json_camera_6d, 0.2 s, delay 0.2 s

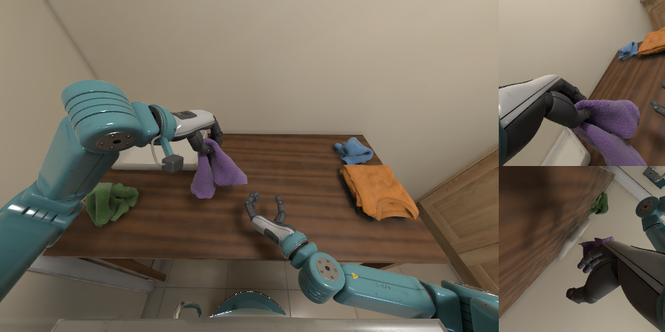R 51 96 487, 10 -64 76, -99 -5 9, 47, tips 15 16 124, 21 77 126, 4 78 125. L -93 -46 415, 13 47 87, -49 79 -36, 0, tips 16 -42 122, 23 -56 124, 4 -58 125. Base. Head 0 49. Camera 1353, 0 -66 -75
{"right": {"position": [0.051, 0.096, 0.487], "rotation": [0.014, 0.769, 0.639, -0.995, -0.053, 0.086], "gripper": 0.047, "thumb": [0.015, 0.016, 0.124], "index": [0.021, 0.077, 0.126], "middle": [0.004, 0.078, 0.125]}, "left": {"position": [-0.093, -0.046, 0.415], "rotation": [0.860, 0.387, -0.334, -0.495, 0.793, -0.355], "gripper": 0.000, "thumb": [0.016, -0.042, 0.122], "index": [0.023, -0.056, 0.124], "middle": [0.004, -0.058, 0.125]}, "base": [0.000, 0.000, 0.000], "head": [-0.001, 0.849]}

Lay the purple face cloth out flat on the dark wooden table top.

{"right": {"position": [0.035, 0.098, 0.484], "rotation": [0.196, 0.600, 0.776, -0.978, 0.062, 0.199], "gripper": 0.047, "thumb": [0.015, 0.015, 0.125], "index": [0.021, 0.077, 0.126], "middle": [0.004, 0.077, 0.126]}, "left": {"position": [-0.093, -0.046, 0.415], "rotation": [0.860, 0.386, -0.333, -0.494, 0.794, -0.355], "gripper": 0.000, "thumb": [0.020, -0.071, 0.106], "index": [0.019, -0.034, 0.113], "middle": [0.005, -0.045, 0.119]}, "base": [0.000, 0.000, 0.000], "head": [0.001, 0.850]}
